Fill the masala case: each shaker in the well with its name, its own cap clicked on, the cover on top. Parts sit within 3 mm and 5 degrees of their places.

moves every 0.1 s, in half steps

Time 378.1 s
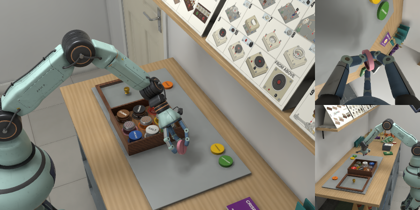C538 R513772528548566443527426438033t500497643i509508649m449529647e426668543

R525560468492504475500
R517546477494502484500
R508526488
hold
hold
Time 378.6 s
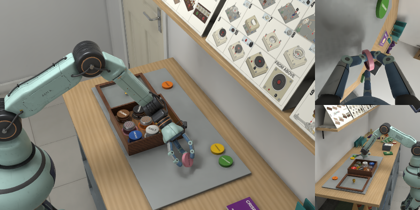C538 R518782522554557439516421441033t500497643i509508649m449529647e432677544

hold
R500502500
hold
hold
hold
R500514500
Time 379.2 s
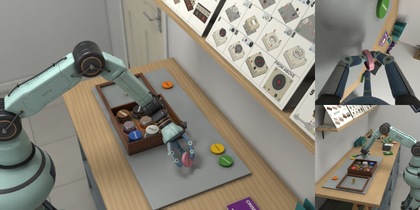C538 R518782522554557439516421441033t500497643i509508649m449529647e432678544

R500526500
R500526500
R500514500
R500508500
hold
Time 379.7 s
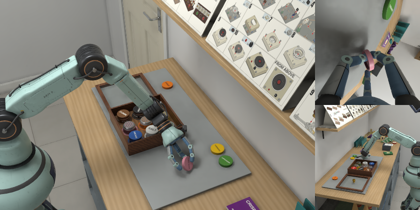C538 R518787522554557439516421441033t500497643i509508649m449529647e433681544

hold
hold
R497496503511500509500t500499501i499498499
R495494507523500520500t500501500i499500500
R494494505527500524500t500498500i502501500m498501500
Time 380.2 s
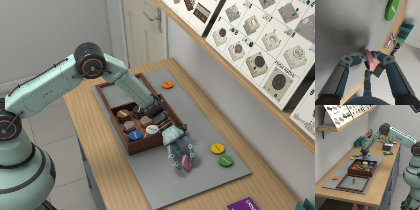C538 R517787523552563442520425437034t500497643i510508649m449529647e432678542

R495494507528500526500t500496499i503501499m496502500
R497496505530500525500t500482501i513506498m491505500
R497498505528500523500t500467502i527513497m486508500
R497498505527500524500t500470503i522511499m491505500
R497498505528500526500i513506499m499501500
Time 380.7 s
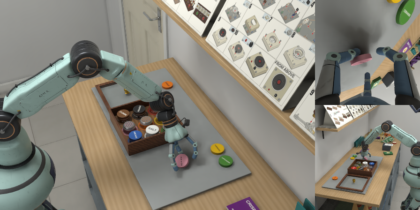C538 R516786525533587463535452419080t500467646i531519647m436537647e431673535

R497500503530500525500m505497500
R497500503530500525500m507496499
R497502505528498526500t500499500m508496499
R495502507528498526500m508496499
R495502507528500523500m508496500
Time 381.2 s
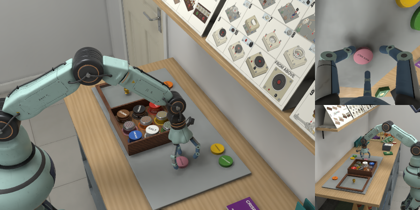C538 R514786528512599488543484411079t500460646i535520647m446531646e434676528

R495504507527500522500m508495500
R497502505516500515500m508495500
R500502503507500508500m508495500
R498500501m508495500
Rm508495500
